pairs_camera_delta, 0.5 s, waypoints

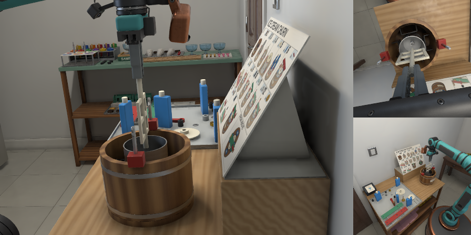R -83 -98 823, 7 95 32, 8 -32 94, 9. Camera 1284, -7 -95 -32

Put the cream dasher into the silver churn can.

position x=+5 y=+68 z=+22 rotation rx=+0.3 ry=+0.3 rz=+0.6 grip=-9
